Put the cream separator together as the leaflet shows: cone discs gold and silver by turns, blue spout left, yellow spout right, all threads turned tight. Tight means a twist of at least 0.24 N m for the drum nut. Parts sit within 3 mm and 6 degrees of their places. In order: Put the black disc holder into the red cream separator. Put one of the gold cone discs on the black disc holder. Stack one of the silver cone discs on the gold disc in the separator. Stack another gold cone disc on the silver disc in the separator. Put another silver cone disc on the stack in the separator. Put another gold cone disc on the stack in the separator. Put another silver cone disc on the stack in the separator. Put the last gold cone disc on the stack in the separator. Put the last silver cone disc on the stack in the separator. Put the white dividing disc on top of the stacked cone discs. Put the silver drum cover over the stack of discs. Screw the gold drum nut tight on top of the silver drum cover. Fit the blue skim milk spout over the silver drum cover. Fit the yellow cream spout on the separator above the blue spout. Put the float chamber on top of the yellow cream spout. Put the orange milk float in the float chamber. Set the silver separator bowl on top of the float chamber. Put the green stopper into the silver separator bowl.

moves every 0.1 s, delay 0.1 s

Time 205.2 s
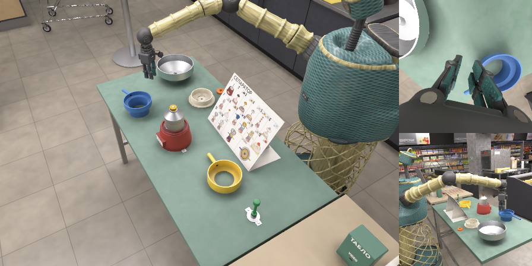C546 R427757615501600500475500403026e536675652

R471520473500489501500
R480519483500494501500
R491516492
R497509499
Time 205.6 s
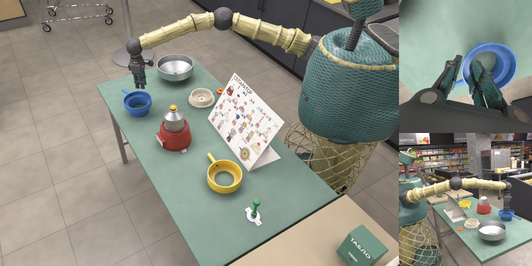C546 R417765606501600500488500401026e530687640

R499503499
R500501499500499501500
hold
hold
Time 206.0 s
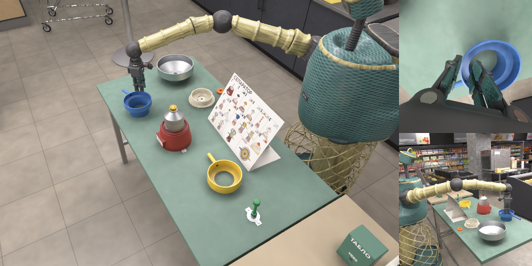C546 R417767605500600500489500401026e530687640

R500499500
hold
hold
R500503500
R500508501
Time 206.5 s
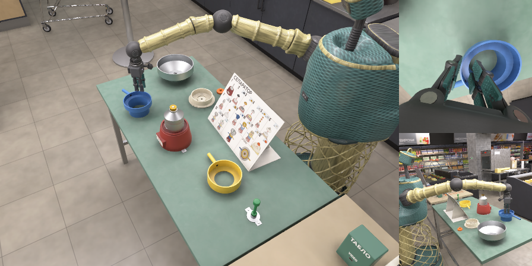C546 R417767606500600500489500401026e530687640

R499510503
R499509504
R500509503
R500510501
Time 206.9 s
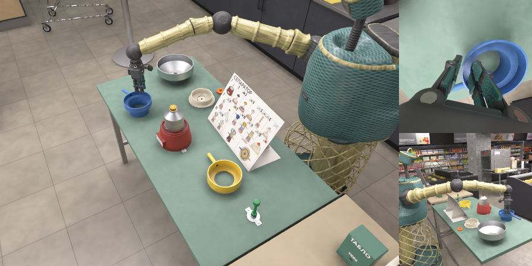C546 R416772607500600500489500401026e529690640

R500513500
R500514500e498511502
R500510500e499508502
R500505500
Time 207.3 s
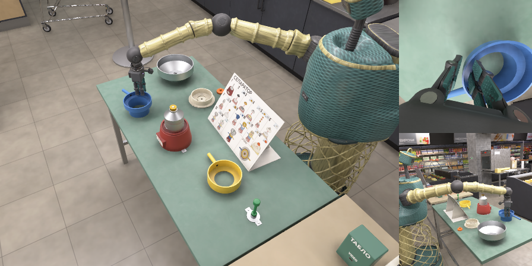C546 R416777607500600500489500401026e529693640

hold
R501500499
R501500500500501500474
hold
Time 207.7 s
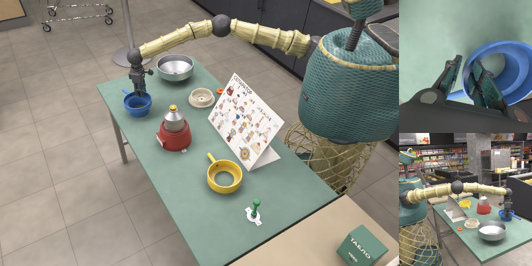C546 R416778607500600500489500401026e529693640

R500499500500500500500
hold
hold
hold
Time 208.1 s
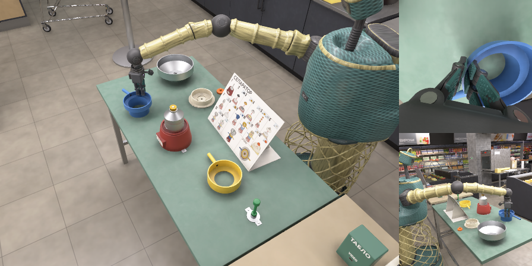C546 R416778607500600500489500401007e529693640

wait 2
R500497499
R501489499
R501478498
R504465496
R509456492500501500500
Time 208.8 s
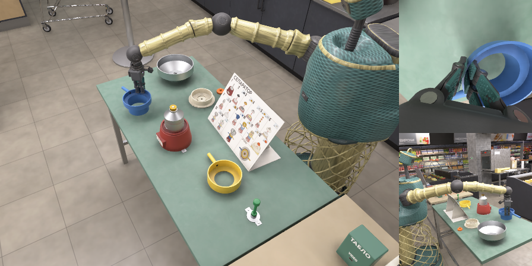C546 R417770607500600500489500401007e530688640

R514452486500502500500e510467507
R519454481500503500500e511467508
R523458478
R526460475499502499500
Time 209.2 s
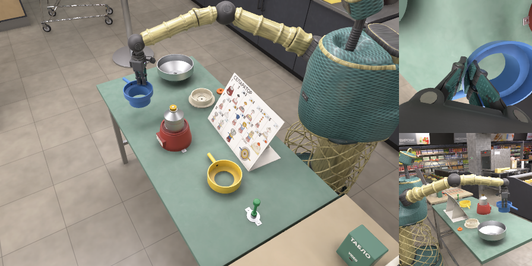C546 R424751600499600501485501401007e535673643

R528463471499503499500
R530466469500503499500
R531468469500503499500e514471501
R531469469e514474502
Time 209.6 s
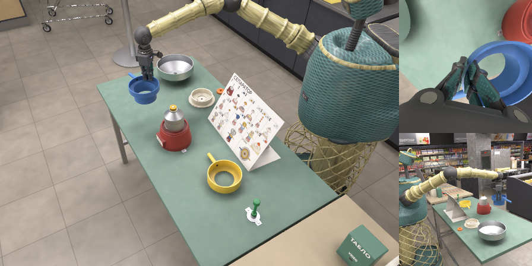C546 R437736587500600501481501402007e541659644

R531470469499502500500e514474499
R531470468499503500500e514474496
R532469467500503499500e514476495
R532469468500502499500
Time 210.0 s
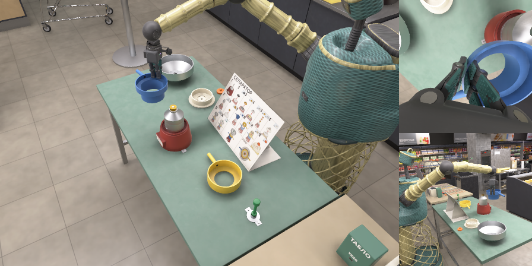C546 R451723574500600501477500403007e548647643

R531470469499502500500
R532471469499503500500
R533473467500503499500
R533478467500502499500e512482490
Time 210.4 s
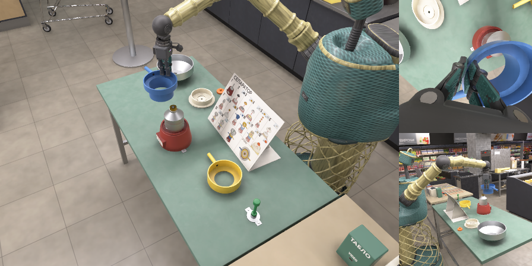C546 R465711561499600500474500404007e555637639

R530494469499502499500e508489493
R526511475e504494494
R515516485500501500500e500499497
R505513494e498502500
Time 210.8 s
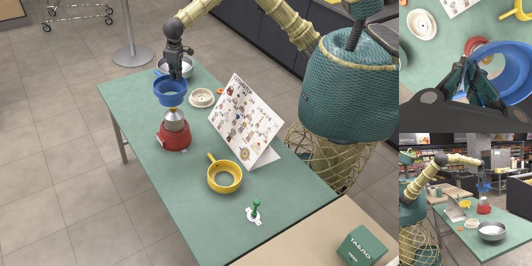C546 R475713551500600501471501404007e557633636

R501509499
R500506500
R500503500499500500500
R501502499
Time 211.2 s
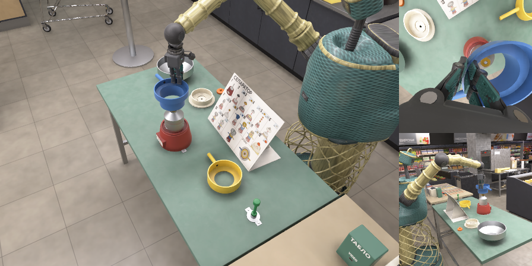C546 R475716551500600500471500404007e556634636

hold
hold
R500500500
hold
hold
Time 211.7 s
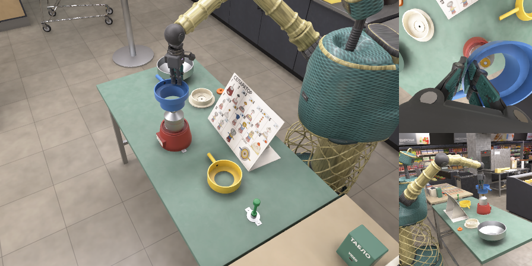C546 R475717551500600500471500404007e556634636

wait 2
R501504500
R501509500
R500511500500499500500
R500510500
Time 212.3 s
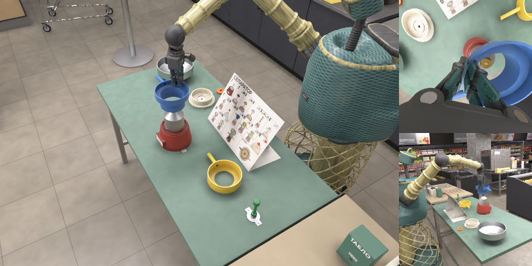C546 R476719551500600500471500404007e555635636

R500510501499499500500
R500510501499499500500
R500510501
R501511500500499501500e496505502
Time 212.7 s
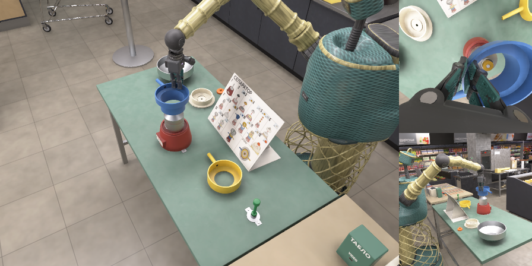C546 R475724551500600500473500404007e554637637

R501516500
R500521500
R500526500
R501531500e491512499
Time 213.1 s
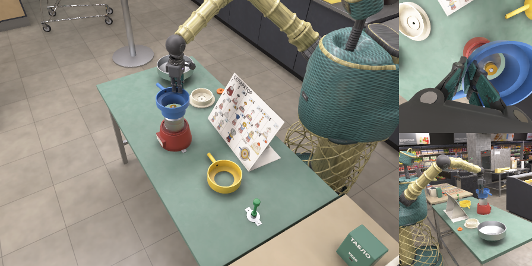C546 R475732551500600500474500404007e552639637

R501533500e490514500
R500531500
R500526499
R501521499
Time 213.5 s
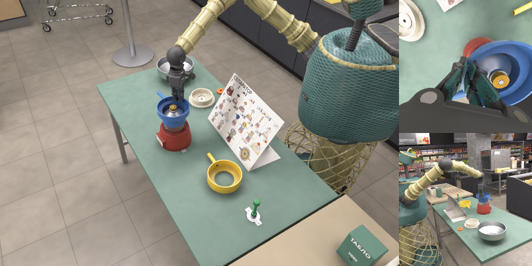C546 R475746551500600500474500404007e548644636

R501516500
R500512500
R500507500
R500504500
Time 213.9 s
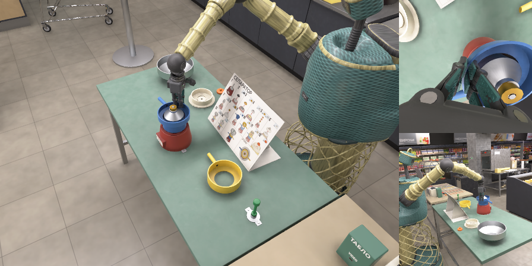C546 R475753551500600500474500404007e547646635

hold
hold
hold
hold
R501500500500500500511
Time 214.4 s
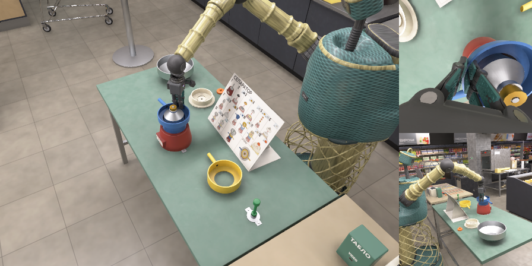C546 R475754551500600500474500404007e547646635

hold
hold
hold
R500498499
R500489499e501499503
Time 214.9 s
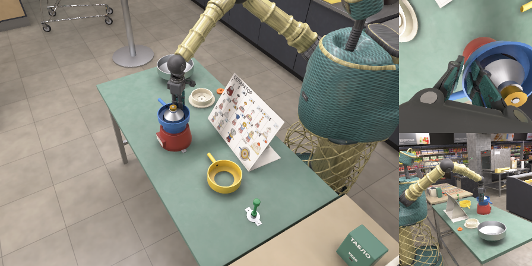C546 R475754551500600500474500404018e547646635

R500479499500499500500e504495504
R502466497500496500500e507490503
R504459493500492500500e509487502
R506460487500487500500e507489498
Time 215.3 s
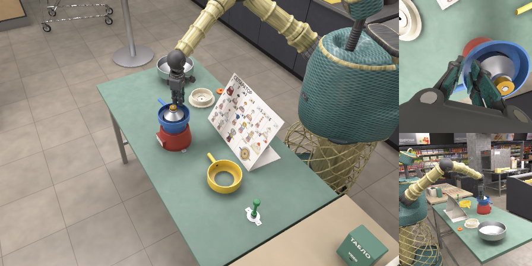C546 R476743550500600499478499402018e550643636

R508467481500484500500e504493494
R510477475500483499500e500497490
R512485471501482500500e498499486
R514492468501482500500
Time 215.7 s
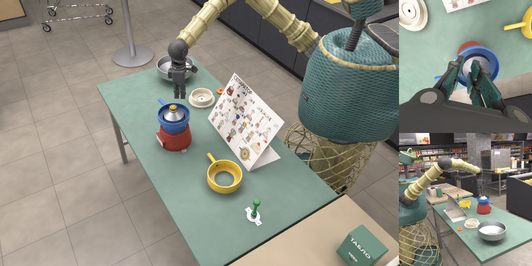C546 R480730542500600499501499400018e551640633

R515497467500482500508
R514501468499482500500
R514504468500482500500e494507483
R514506468500482500500e493509482
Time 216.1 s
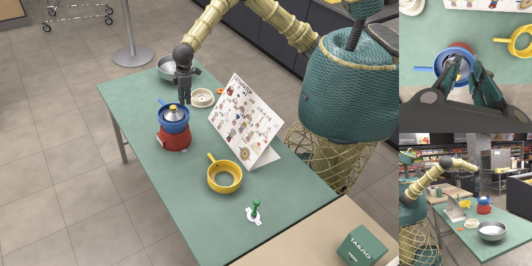C546 R486729528500600500528500404026e549642625

R514509468500482500500e493509481
R514510468500483500500e493510481
R513511469499483500500
R513512469499482500500
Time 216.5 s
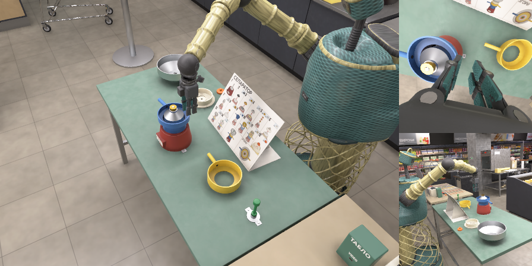C546 R492733514500600500553500415026e546646616

R514513469500482500500
R514513469500482500500
R513513469500482500500e493515480
R512513470499482500500
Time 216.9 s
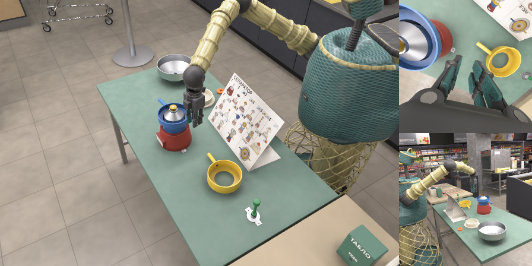C546 R498739501500600501574500432026e544651606

R513514470499482500500
R514514470500483501500
R514515470500483501500
R512516471500482500500e495518479
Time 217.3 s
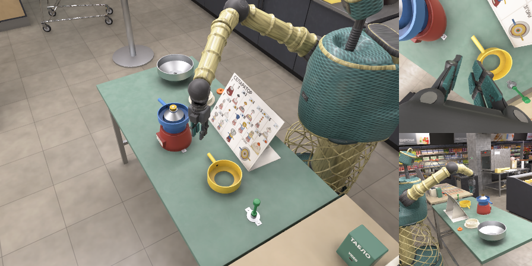C546 R504744488500600501589501454026e543656596

R512518473499482500500
R512521474499482500500
R511522475500482500500
R510525476500482500500
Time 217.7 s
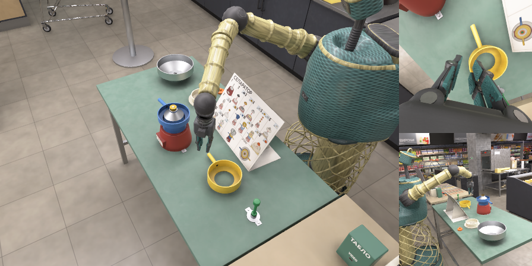C546 R509753476500600500598500480026e541664586

R509529479499483500500e495523483
R508535483499485500500e494526485
R506538487500488501500e495525487
R504532492500493501500
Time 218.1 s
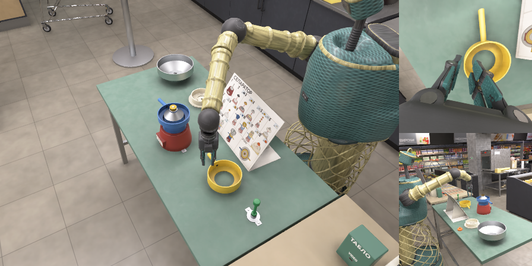C546 R513766468500600500600500504026e539675579

R502521497
R500510500499499500500
R500505501
R500502500
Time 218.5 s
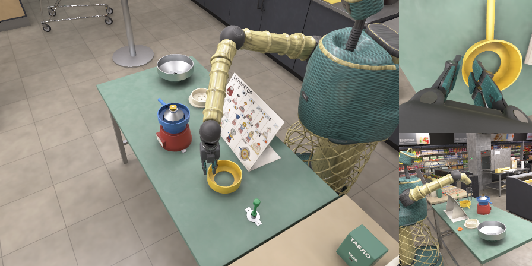C546 R513775467500600500600500509026e538678578

hold
hold
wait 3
R500500501
hold
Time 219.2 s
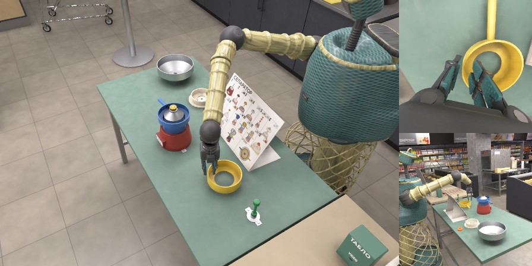C546 R513775467500600500600500509026e538678578

hold
hold
R499511500
R499522499
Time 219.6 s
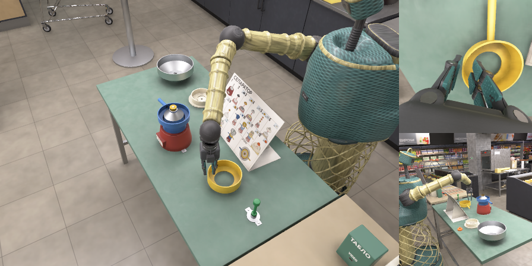C546 R513777467500600500600500509026e538679578

R499527499e497516495
R500523499e497514497
R501514500e498509498
R500506500
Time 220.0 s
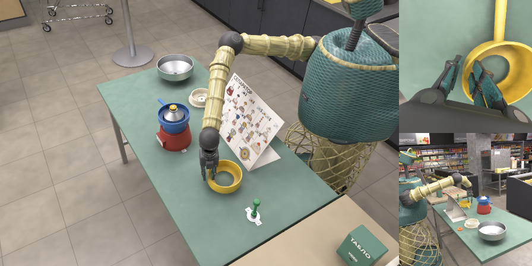C546 R513786466500600500600500509026e537684576

hold
hold
R500500500500500500474
hold
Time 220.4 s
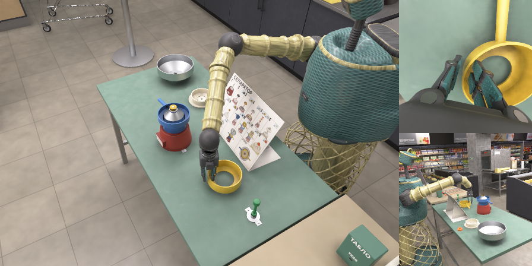C546 R513787466500600500600500509022e537685576

hold
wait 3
R501498500
R501489501500501500500
R500479502500502500500
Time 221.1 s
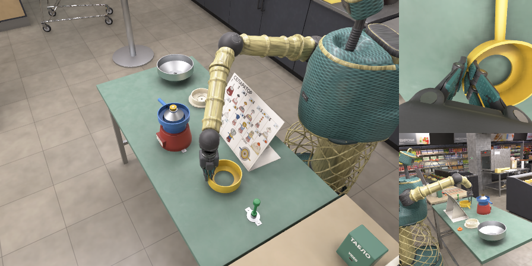C546 R513786466500600500600500509007e537683576

R498471506500508500500e502483508
R497469509500514500500e502481511
R496473511500517499500
R496478512500518499500
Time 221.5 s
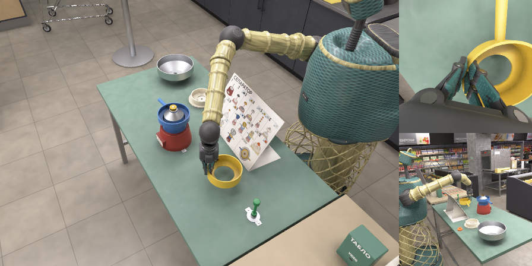C546 R512775469499600499600501494007e538675581

R497483512501518499500
R496484512501518500500
R496485513500518500500
R495485514500518500500e502487512
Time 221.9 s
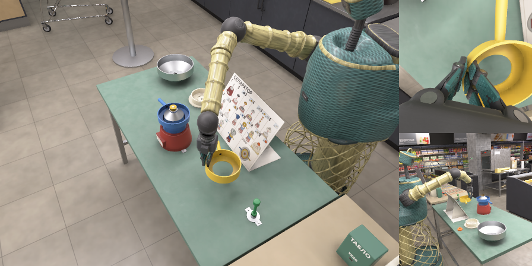C546 R510767475499600500594501467007e540667585

R495486514500518499500e501490512
R496487514500518499500e503487511
R496487514500518499500e504486510
R496486515501518499500e504486510
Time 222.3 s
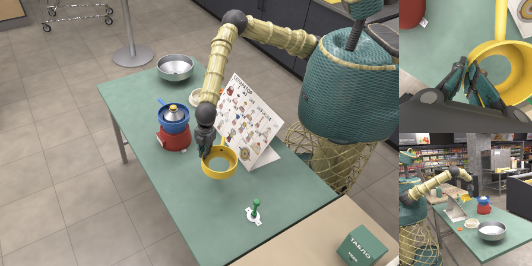C546 R508762481500600500582500443007e541662590

R495486515501518500500e504487510
R495487514500518500500
R496487514500518500500
R495486514500518499500
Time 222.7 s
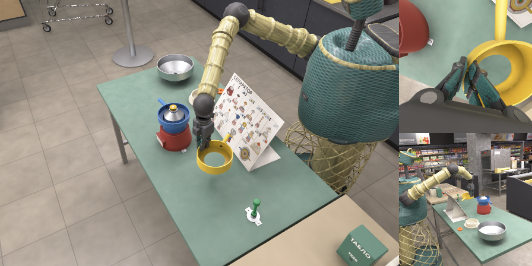C546 R506756487500600500563500422007e543655594

R495486514500518499500
R495487514500518500500
R496486514500518500500e506487510
R496486515500518500500e505488511
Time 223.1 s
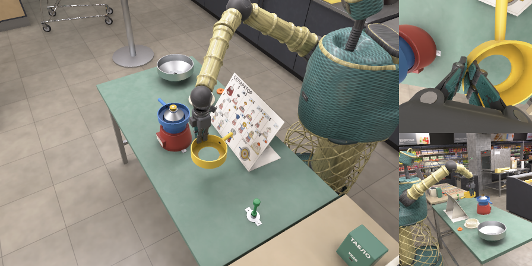C546 R504750493500600500540500408007e546649598

R495487515500518499500e506487510
R495487514500518499500e507487508
R496486514500518500500e507488508
R496486514500518500500e508487509
